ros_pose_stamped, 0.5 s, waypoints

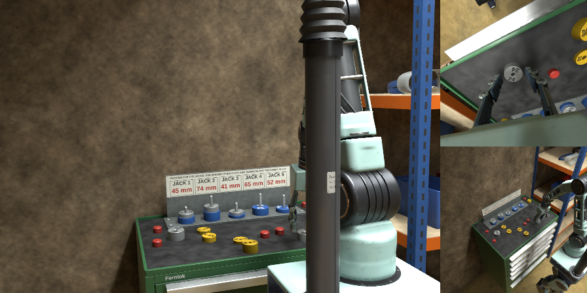R 420 -75 48, 20 -3 -98, 15 99 0, 62. Base. Camera -647 432 440, 96 -23 -13, -24 -97 -3
pose: {position: {x: 0.4203, y: -0.0746, z: 0.0485}, orientation: {x: 0.074, y: 0.992, z: -0.007, w: 0.103}}
gripper: {position: 0.0621}
base: {forward: 0.0000, left: 0.0000, turn_left: 0.000}

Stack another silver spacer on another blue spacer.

pose: {position: {x: 0.4209, y: -0.0751, z: 0.0269}, orientation: {x: 0.074, y: 0.992, z: -0.007, w: 0.104}}
base: {forward: -0.0002, left: 0.0000, turn_left: 0.000}
